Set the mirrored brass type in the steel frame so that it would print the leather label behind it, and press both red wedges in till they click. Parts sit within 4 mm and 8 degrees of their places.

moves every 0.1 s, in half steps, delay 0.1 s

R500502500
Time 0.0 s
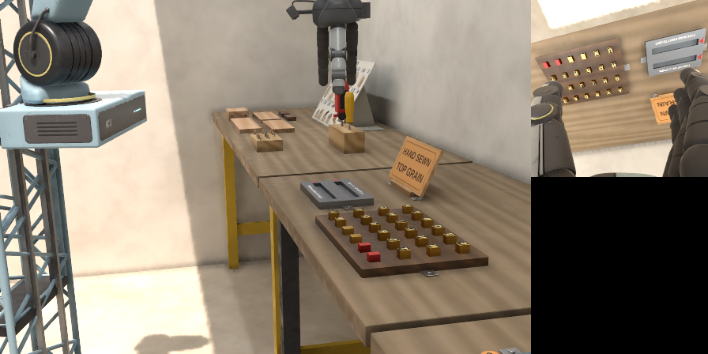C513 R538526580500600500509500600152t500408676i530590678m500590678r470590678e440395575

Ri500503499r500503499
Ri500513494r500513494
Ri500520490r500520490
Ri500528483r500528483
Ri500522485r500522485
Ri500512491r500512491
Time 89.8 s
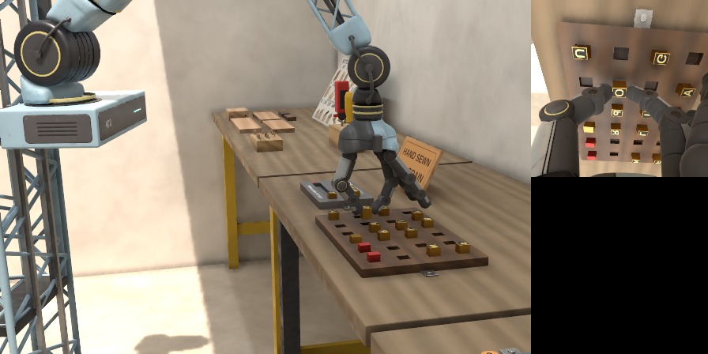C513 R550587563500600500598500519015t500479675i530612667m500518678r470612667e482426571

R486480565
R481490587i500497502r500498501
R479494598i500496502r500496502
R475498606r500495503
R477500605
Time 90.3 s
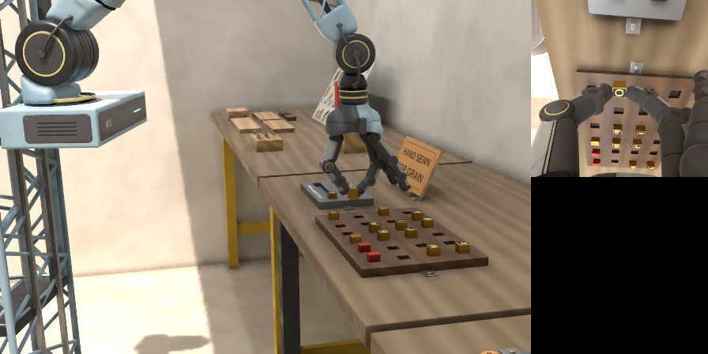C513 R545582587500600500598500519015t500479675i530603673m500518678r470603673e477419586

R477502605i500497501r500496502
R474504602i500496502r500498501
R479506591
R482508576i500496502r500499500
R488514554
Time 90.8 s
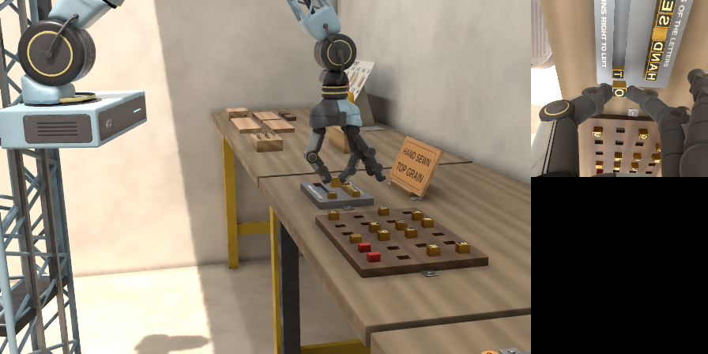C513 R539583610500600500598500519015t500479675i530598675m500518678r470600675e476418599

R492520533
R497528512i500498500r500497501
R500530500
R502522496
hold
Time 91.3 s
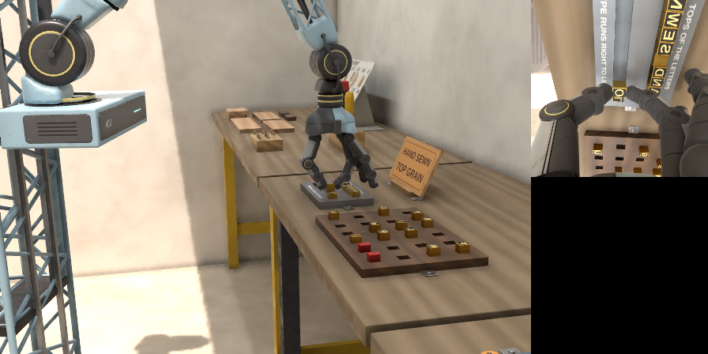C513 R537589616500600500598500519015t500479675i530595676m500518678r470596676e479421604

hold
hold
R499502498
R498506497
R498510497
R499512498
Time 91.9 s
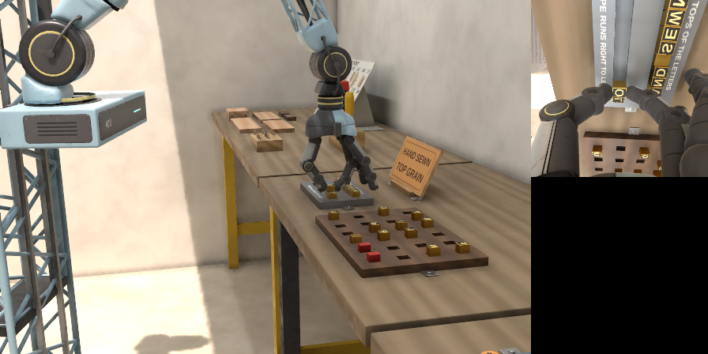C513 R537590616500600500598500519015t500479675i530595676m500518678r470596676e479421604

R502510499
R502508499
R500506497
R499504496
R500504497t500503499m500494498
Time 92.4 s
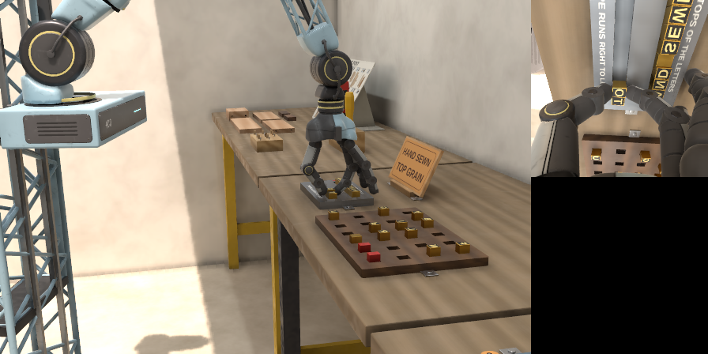C513 R537592615500600500598500519015t500479675i530595676m500518678r470596676e480423604

Rt500499500m500499500
R500504500m500501500
hold
Rt500499500m500501500
Ri500502499m500502500r500502499
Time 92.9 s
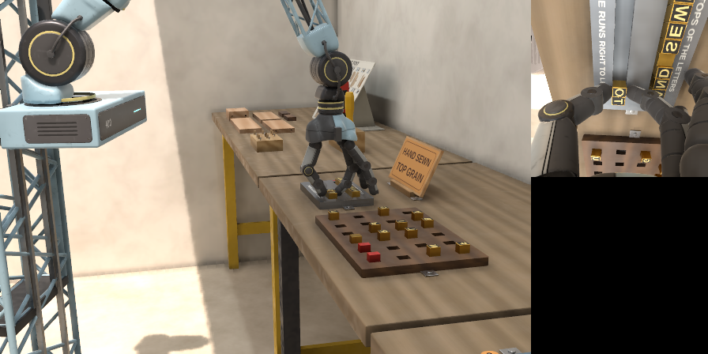C513 R537592615500600500598500519018t500478676i530595676m500520678r470596676e481423603

Rt500496500m500504500
hold
Rm500502500
R500496500t500499500
R500484500
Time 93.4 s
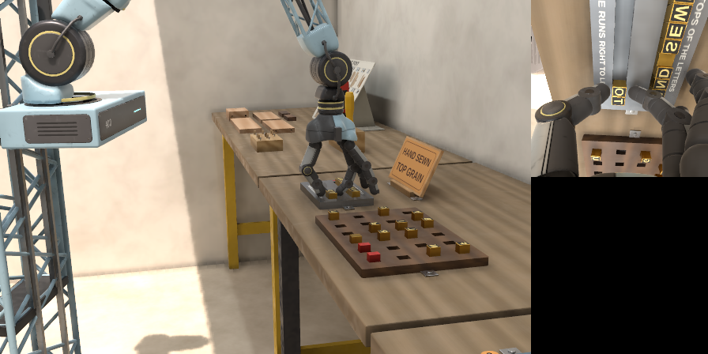C513 R537592615500600500598500519025t500474676i530596675m500523678r470597675e481423603

R499474496500502500500i500512494r500511494
R502470489500506500500i500516491r500519489
R505474476500522500500i500520488m500501500r500520488
R510480463500546500500i500517488r500515489
R510488450498568501500i500511492r500509492
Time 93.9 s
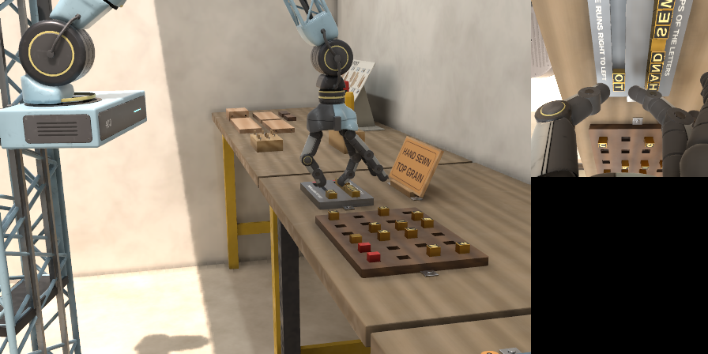C513 R538585611500600500600500507025t500474676i530614665m500523678r470616664e477419602

R512494439498584501500i500507494r500506495
R515498434499594498500
R514500432499596498500r500502498
R513502430498596501500i500502499
R513502430498596501500r500501499
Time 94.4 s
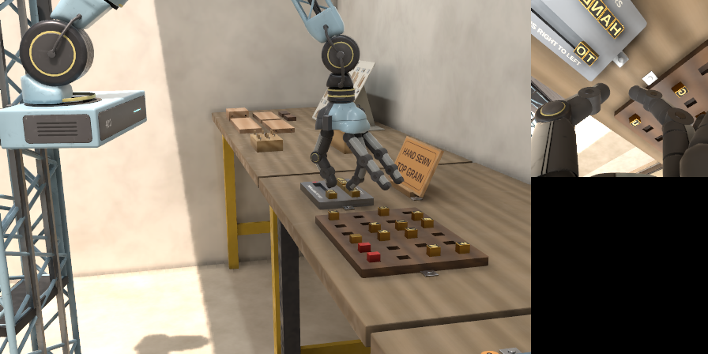C513 R542583595500600500574500432026t500474676i530624657m500524678r470623658e477419604

R516502431499596498500r500503497
R514502432499596498500r500503497
R514504432497596500500r500504496
R516502431498594501500
R514502432499594498500r500505496
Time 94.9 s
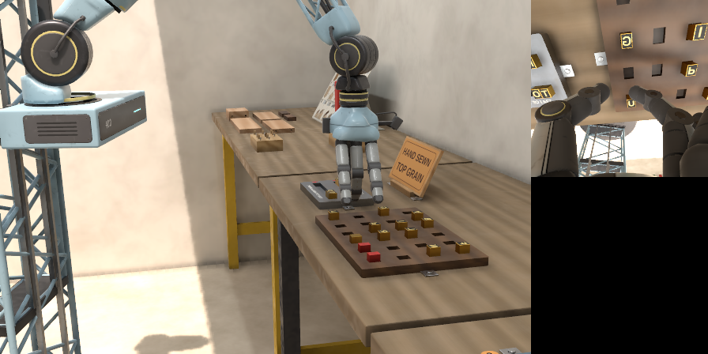C513 R546583577500600500493500400026t500474676i530625657m500524678r470620661e481423607

R513502430499596498500
R513502430497596500500
R516502431498596501500
R513504438500590500500
R511508444499578498500
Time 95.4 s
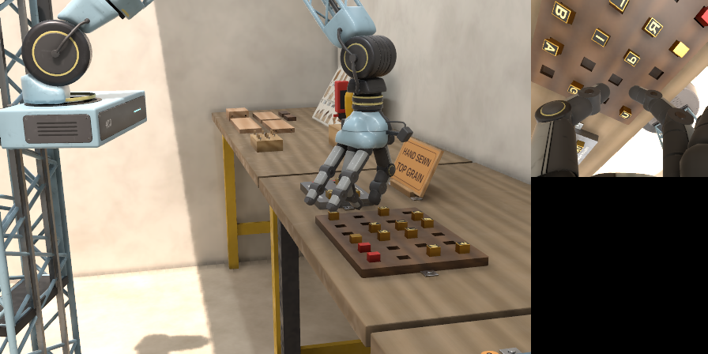C513 R550583558500600501418500443026t500474676i530625657m500524678r470625657e487431609

R508512457497560500500
R507514470497540500500
R502514483500522500500
R500508493500508500500
hold
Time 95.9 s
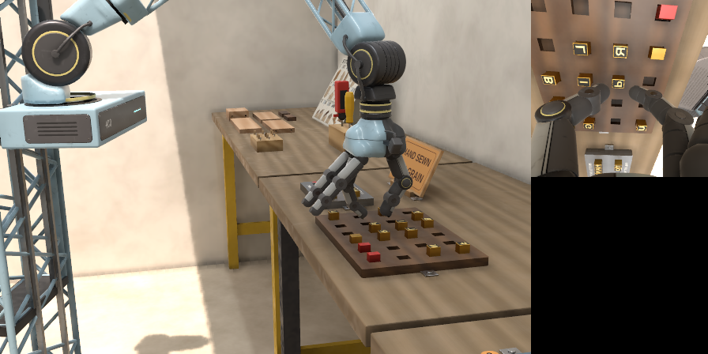C513 R552586550500600501402500482026t500474676i530625657m500524678r470625657e493438610

hold
hold
R501518502
R502534503
R501536502
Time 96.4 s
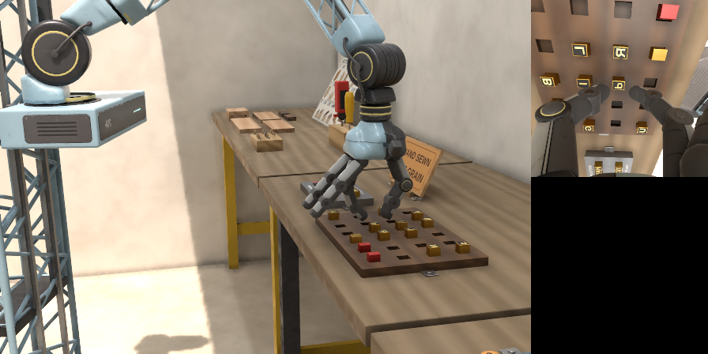C513 R553589550500600500402500481026t500474676i530625657m500524678r470625657e494441609

R500526500t500501500m500499500
R500514500t500504500m500495500
R500508500
Rt500504500m500495500
Rt500504500m500495500
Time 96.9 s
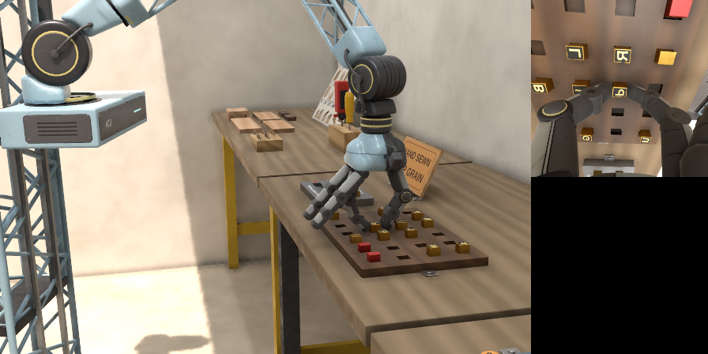C513 R553592550500600500402500481019t500477676i530625657m500520678r470625657e495442609

Rt500499500m500499500
Rt500502499i500498501m500496498r500498501
R500502500t500505498i500495504m500492496r500495504
R500490500t500508498i500493506m500489496r500493506
R498476501i500492506r500492506
R498464507500496500500t500507498i500492506r500492506
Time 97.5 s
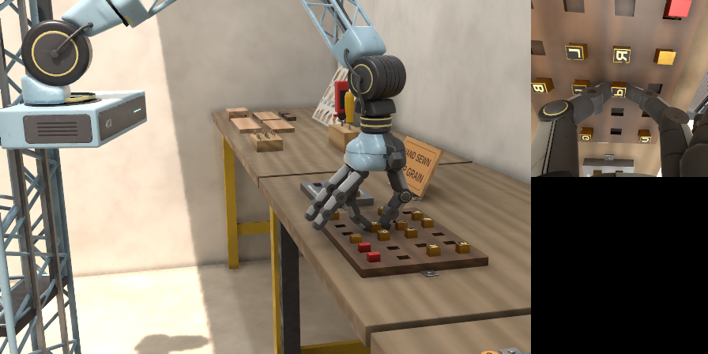C513 R553592550500600500402500481016t500478675i530621660m500517677r470621660e495442609

R498462517500488500500i500492506r500492506
R494468532500466500500i500492505r500492505
R489478546500444500500i500492505r500492505
R487488560500422500500i500492505r500492505
R486496571501410502500i500492505r500492505
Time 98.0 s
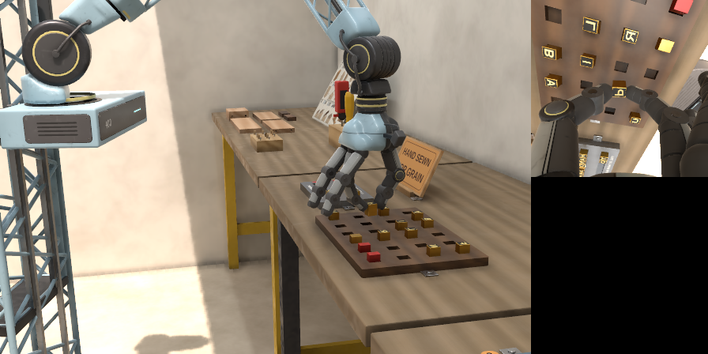C513 R551583558501600500412500452015t500479675i530607670m500517678r470607670e487431611

R485498576501404502500i500492505r500492505
R484500575501404502500i500493504r500492504
R484502575501404502500
R484502575501404502500
R485500574503404500500r500498501
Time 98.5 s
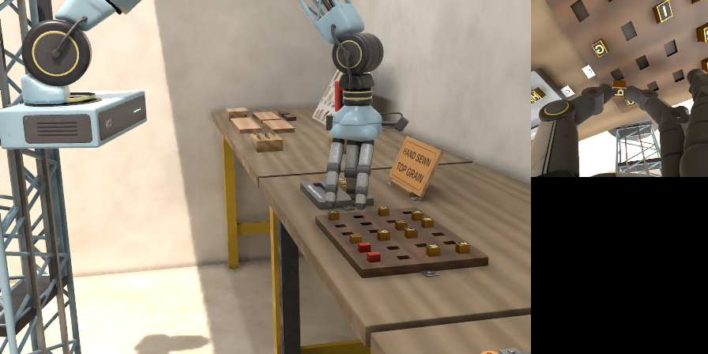C513 R546582578500600500482499402015t500479675i530598676m500517678r470596676e480423610

R485500574503404500500
R485502574503404500500
R484502575503404500500
R484502575502404499500
R485500574500406500500
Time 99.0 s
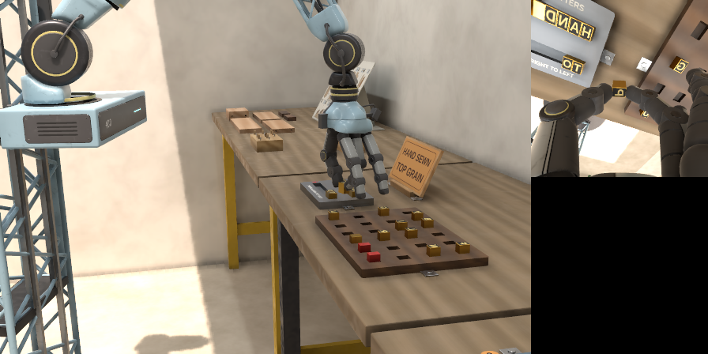C513 R542582596500600500559500419015t500479675i530597676m500517678r470595676e476419607

R484502575501406502500
R485502574501406502500
R487504562503416500500
R488508554503430500500
R492516539501450502500
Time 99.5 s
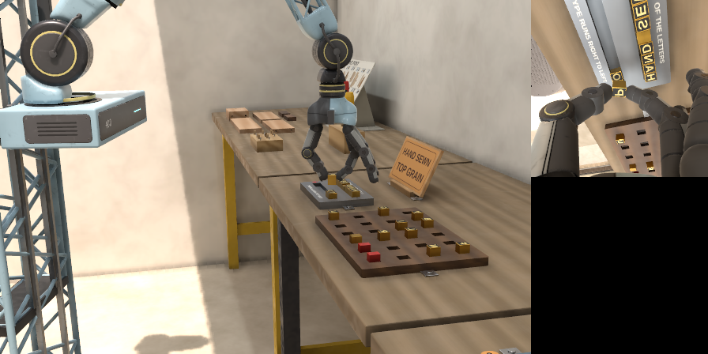C513 R538582615500600500600500492015t500479675i530597676m500517678r470595676e474417607

R495520524500470500500
R499526508502486499500
R499530498
R501522494
R500510497
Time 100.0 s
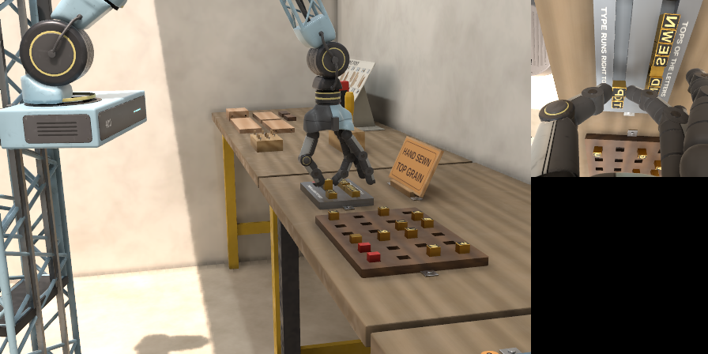C513 R536588620500600500598500519015t500479675i530597676m500517678r470595676e478420606

hold
hold
hold
R499504498
R499508496
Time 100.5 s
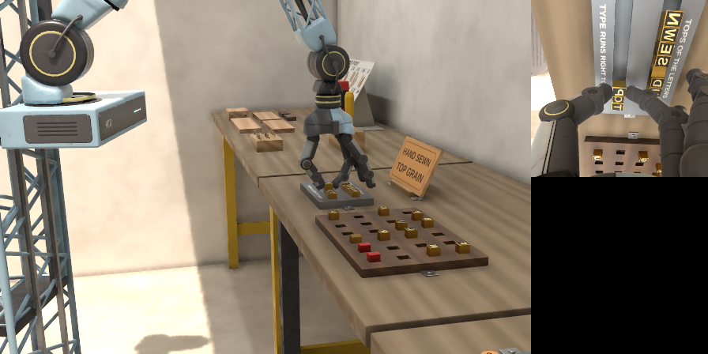C513 R537589620500600501598500518015t500479675i530597676m500517678r470595676e478421606

R499510496
R500510497
R500510500
R499508498
R500506497
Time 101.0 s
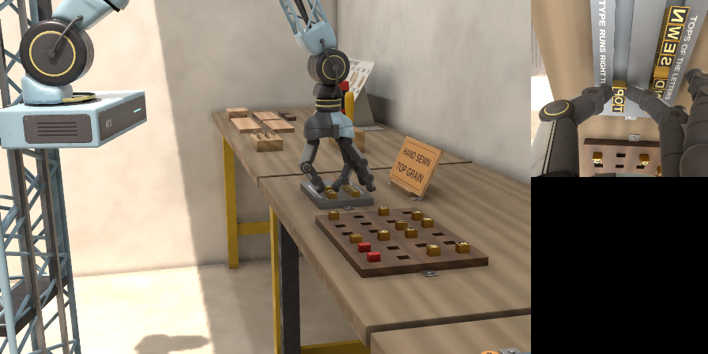C513 R537591619500600501598500518015t500479675i530597676m500517678r470595676e480422606

R500504497t500505498m500492497
R500504497t500502499m500497499
R500504500t500499500m500501500
hold
R500502500t500499500m500501500
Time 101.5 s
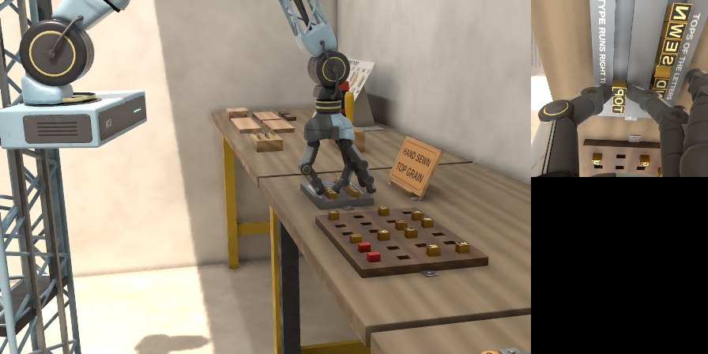C513 R537592619500600501598500518018t500478676i530597676m500519678r470595676e480423606

Rt500499500
Rt500496500m500503500
hold
R500500500m500502500
R500490500t500499500
R500480497i500511494m500501500r500512494
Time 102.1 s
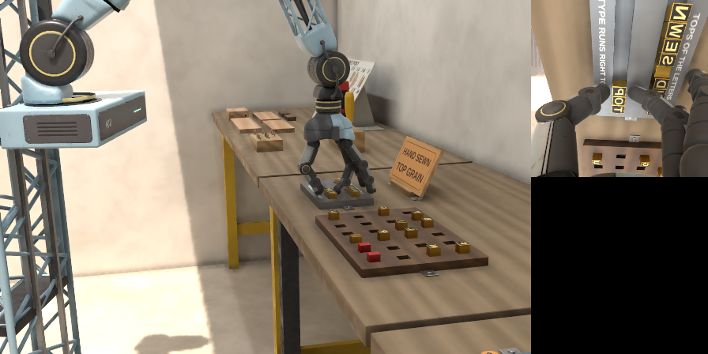C513 R537592619500600501598500518024t500474676i530597676m500522678r470595676e480423606

R500472487i500516490r500518490
R500472473498498501500i500516490m500501500r500518489
R501476452i500515489m500501500r500515490
R502480429500500500500i500513490r500513490
R503488405r500509492
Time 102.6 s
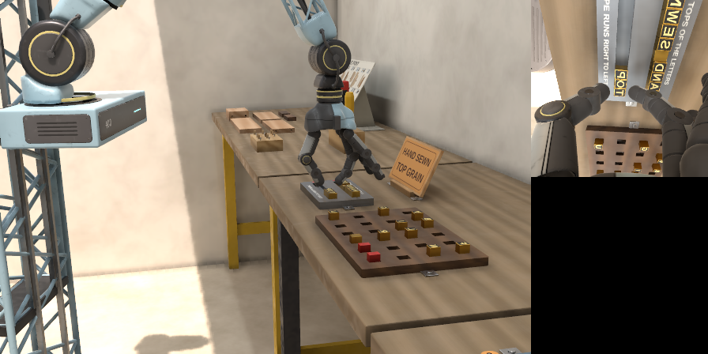C513 R537584611500600500598500519026t500474676i530617664m500523678r470617663e476417599

R504494389i500506495
R505500386r500505496
R505502386r500505496
R505502386
R505502386r500503497
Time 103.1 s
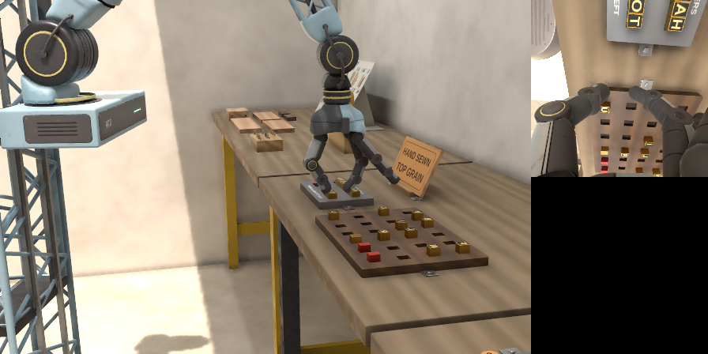C513 R539583582500600500598500519026t500474676i530624657m500523678r470623659e475418581

R505502386
R503502385
R505502386
R504504389
R504506399
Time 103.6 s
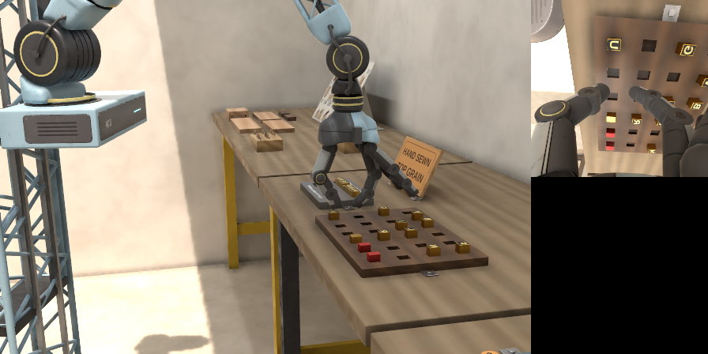C513 R541583552500600500598500519026t500474676i530624657m500523678r470625657e474421563

R504510415
R503512440
R501514464
R499510486
R499506496
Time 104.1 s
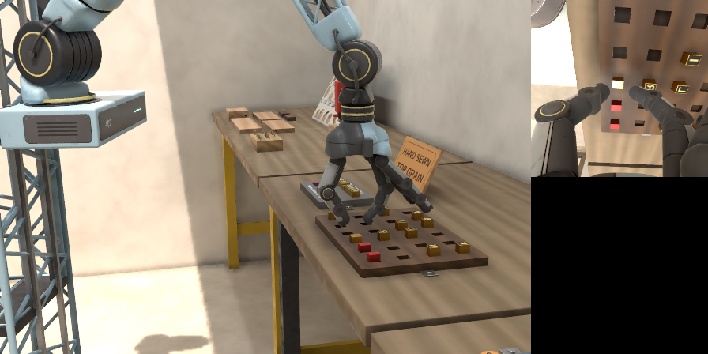C513 R542585535500600500598500519026t500474676i530624657m500523678r470625657e474424555

hold
R500502500
R500504500
R500520500
R498538501
R501538502
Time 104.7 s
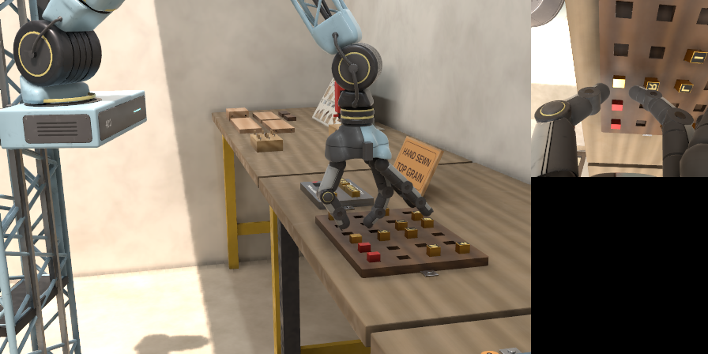C513 R541588534500600500598500519026t500474676i530624657m500523678r470625657e476427554

R500526500t500501500m500498500
R500514500t500504500m500495500
R500508500
Rt500504500m500495500
Rt500505500m500495500
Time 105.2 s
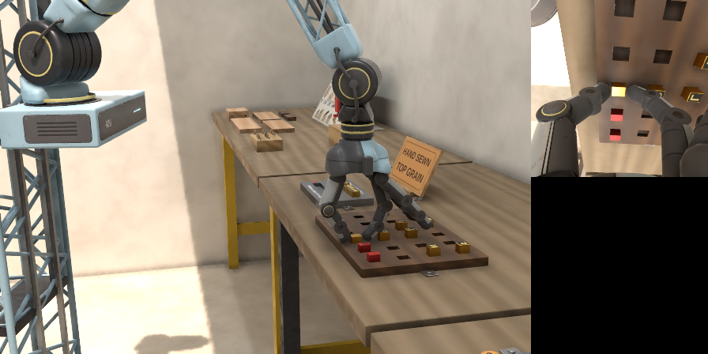C513 R542592534500600500598500519021t500476676i530624657m500520678r470625657e478429554

hold
Rt500501500m500498500
R500504500t500503499i500497503m500494498r500497503
R500494500t500505498i500493506m500491496r500493506
R500478503r500493506
R498464511t500507498i500492506m500491497r500492506
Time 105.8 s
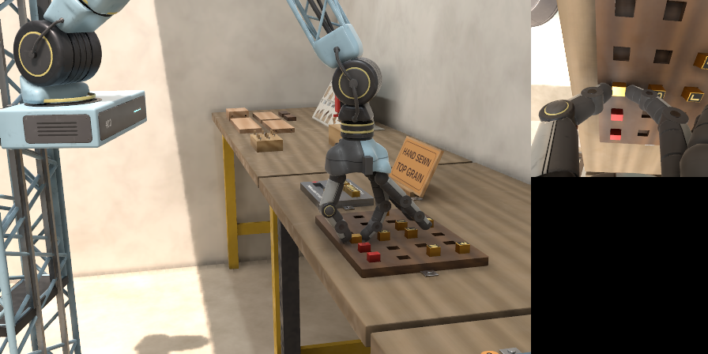C513 R542592534500600500598500519016t500478676i530622659m500517678r470622659e478429554

R498460524i500492506r500492506
R498468547i500492506r500492506
R498478567t500506498i500492505r500492505
R496486588i500492505r500492505
R496494601i500492505r500492505
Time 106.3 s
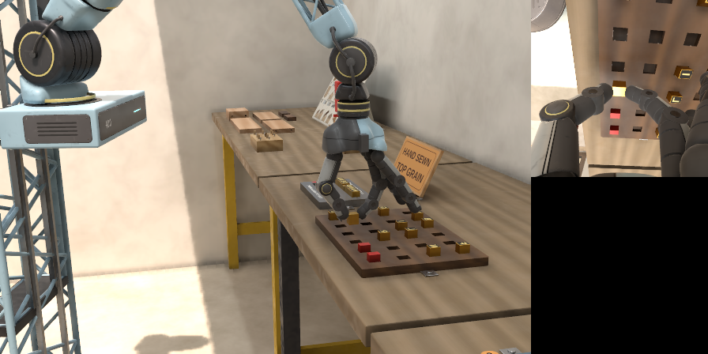C513 R541583544500600500598500519015t500479676i530610669m500517678r470610668e474422561

R495498606i500492505r500492505
R495500606
R495502606
R496502608
R495502606
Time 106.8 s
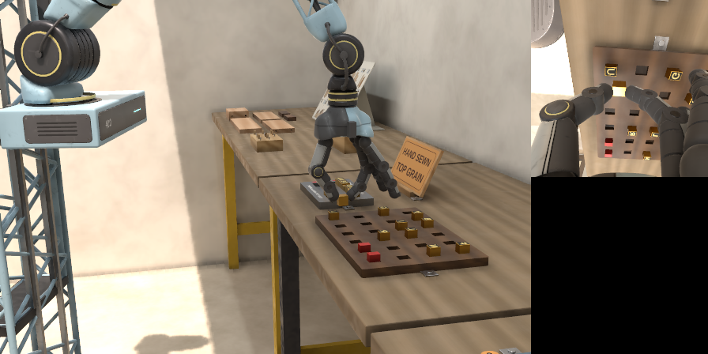C513 R539582571500600500598500519015t500479676i530600675m500517678r470600674e474418577

R495502606
R495502606
R495502606
R495500606
R495502604
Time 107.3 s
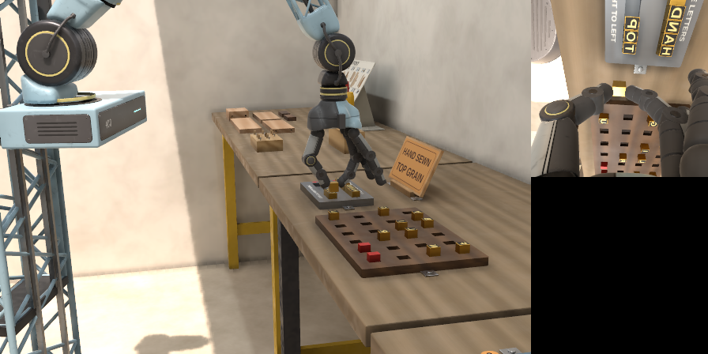C513 R537582603500600500598500519015t500479676i530599675m500517678r470600675e474416597

R497506592
R496510575
R498514554
R498518534
R500528513
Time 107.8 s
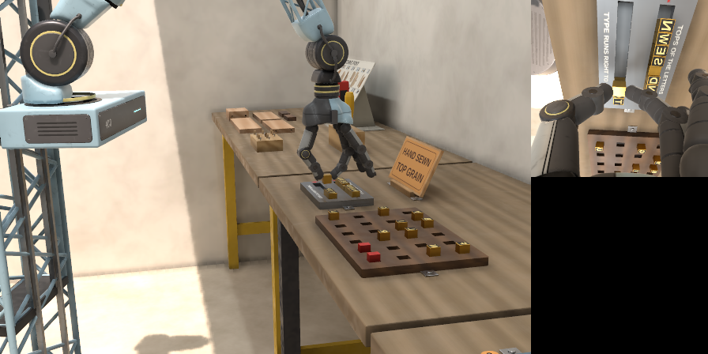C513 R536584622500600500598500519015t500479676i530599675m500517678r470600675e475418608

R500532500
R501522494
hold
hold
hold
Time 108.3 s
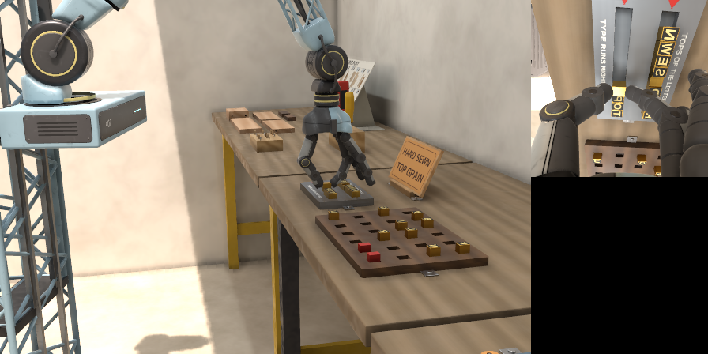C513 R536589624500600500598500519015t500479676i530599675m500517678r470600675e478421609

hold
R500504500
R499506498
R499508498
R499510498
R499510498
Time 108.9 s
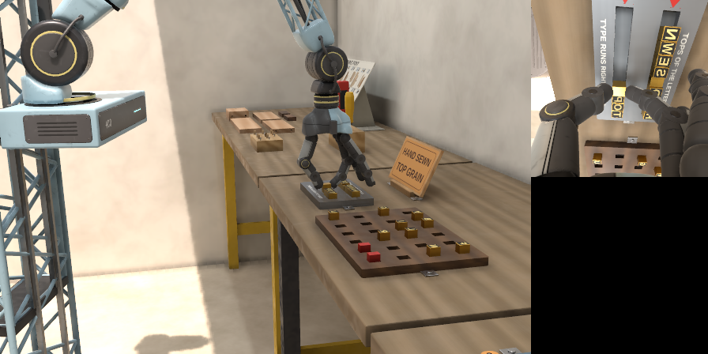C513 R536590624500600500598500519015t500479676i530599675m500517678r470600675e478421609

R500508497
R500506497
R500506497t500504499m500493498
Rt500501499m500498499
R500504500t500499500m500501500
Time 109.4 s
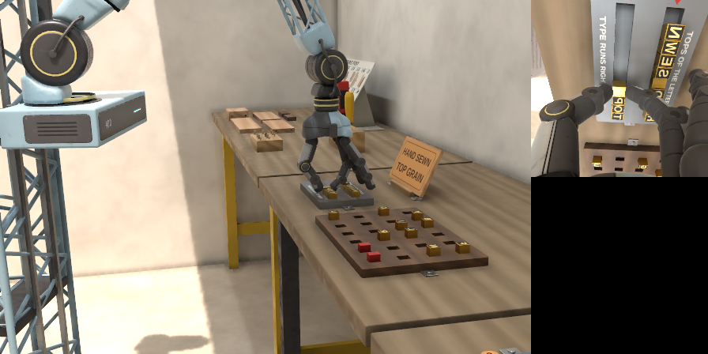C513 R536591623500600500598500519015t500479676i530599675m500517678r470600675e480423609

R500504500
Rt500499500m500501500
hold
Rt500496500m500503500
Rt500496500m500503500
Rt500497500i500508495m500504500r500508495
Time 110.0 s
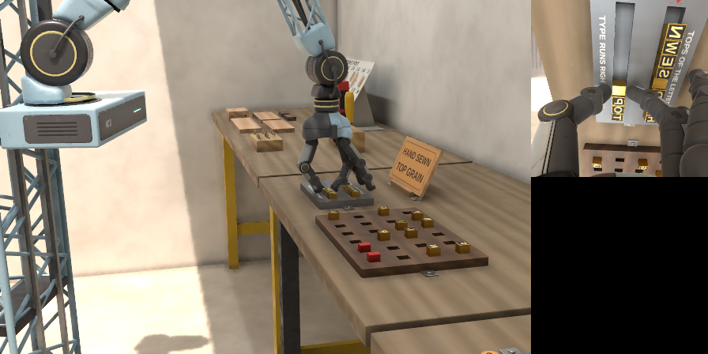C513 R536592623500600500598500519020t500476676i530599675m500520678r470600675e480423609

R500500500t500499500i500514491r500514491
R500490500i500518488r500518488
R500478497i500515489r500515489
R504472489i500511491r500511491
R510472480i500507494r500507494
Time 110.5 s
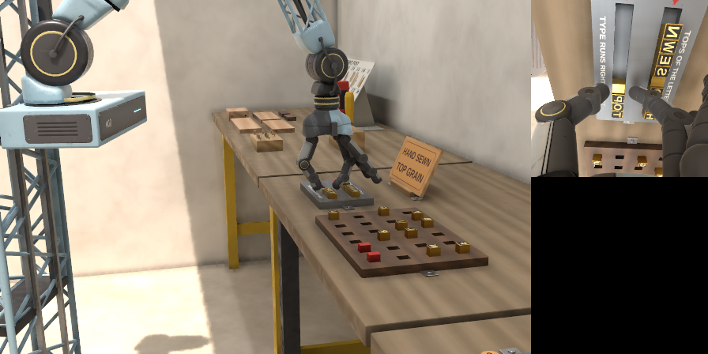C513 R536589623500600500598500519026t500474676i530617664m500523678r470617664e478421608

R521476462i500505496
R531482444r500503498
R539490426i500501499
R545496414
R549500408
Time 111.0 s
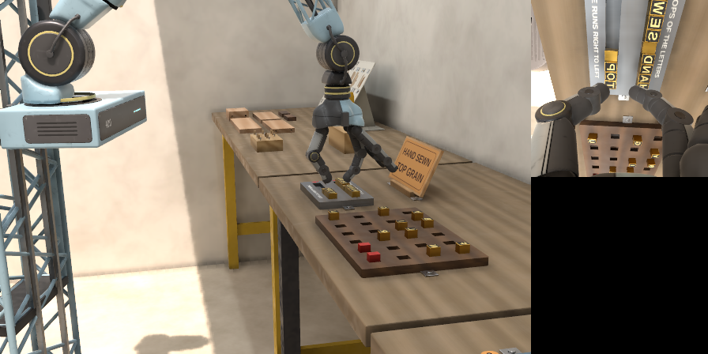C513 R544583609500600500598500519026t500474676i530624657m500524678r470625657e478420597

R549502408
R548502411
R547502412
R543506420
R535510434
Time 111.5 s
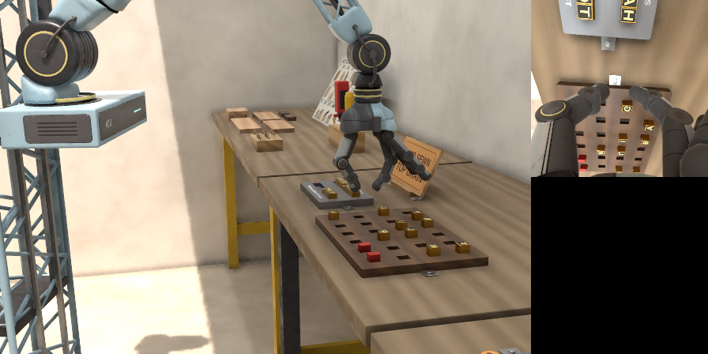C513 R556583587500600500598500519026t500474676i530624657m500524678r470625657e483425586

R526512455
R514514472
R508512487
hold
hold
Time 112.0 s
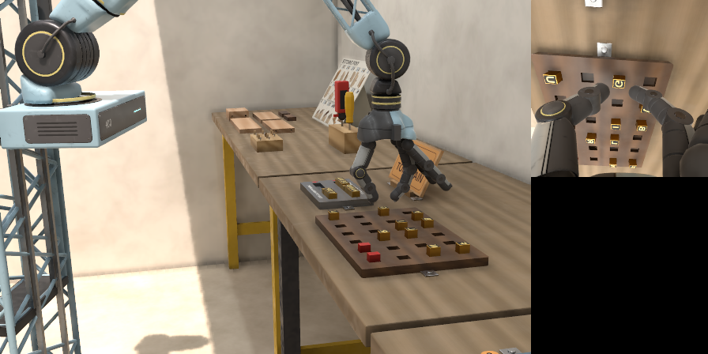C513 R562586576500600500598500519026t500474676i530624657m500524678r470625657e486430579

hold
R498520501
R498536501
R498536501
R500524500t500502500m500498500
